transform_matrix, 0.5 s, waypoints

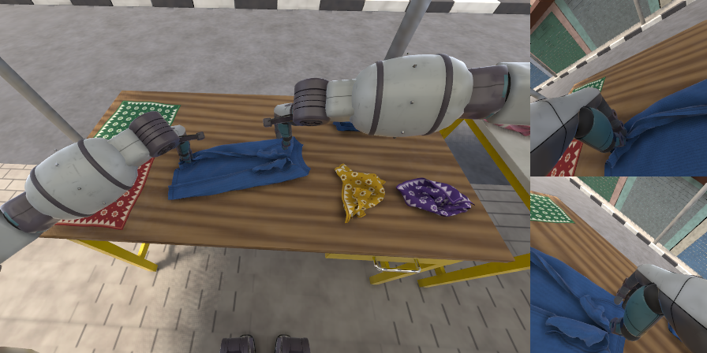R 690 -61 900, 0 0 -100, 98 19 0, 30, tips 21 33 153, 30 83 154, 6 83 155. L 673 279 832, 0 0 -100, -94 -33 0, 0, tips 21 -47 154, 31 -61 155, 5 -61 155. Base. Head 0 56. Camera 197 0 1406, 56 0 -83, 0 -100 0
right matrix: -0.185 0.983 0.001 0.690 0.983 0.185 -0.004 -0.061 -0.004 0.000 -1.000 0.900; gripper: 0.030; thumb: 0.021 0.033 0.153; index: 0.030 0.083 0.154; middle: 0.006 0.083 0.155
left matrix: 0.329 -0.944 0.003 0.673 -0.944 -0.329 0.002 0.279 -0.001 -0.003 -1.000 0.832; gripper: 0.000; thumb: 0.021 -0.047 0.154; index: 0.031 -0.061 0.155; middle: 0.005 -0.061 0.155
base: 0.000 0.000 0.000
head: -0.001 0.977

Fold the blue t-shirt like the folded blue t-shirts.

right matrix: -0.184 0.983 -0.005 0.690 0.983 0.184 -0.006 -0.061 -0.005 -0.006 -1.000 0.901
left matrix: 0.187 -0.982 0.003 0.691 -0.982 -0.186 0.007 0.283 -0.007 -0.005 -1.000 0.852; thumb: 0.024 -0.079 0.142; index: 0.028 -0.042 0.147; middle: 0.007 -0.052 0.150
